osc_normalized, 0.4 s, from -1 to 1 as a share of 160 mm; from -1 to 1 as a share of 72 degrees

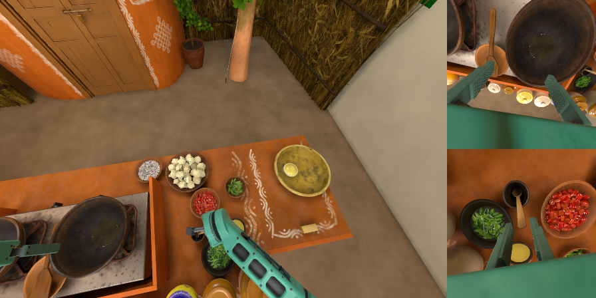R 292 48 99, 1 21 -98, 98 21 6, 32. L 310 520 335, 0 0 -100, 1 -100 0, 104. Base. Camera 263 -11 860, 46 -8 -88, -17 -99 0

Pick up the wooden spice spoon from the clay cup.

[-0.001, 0.026, -0.135, 0.000, 0.000, 0.000, 0.39, 0.000, 0.000, 0.000, 0.000, 0.000, 0.000, -1.00, 0.000, 0.000, 0.000]
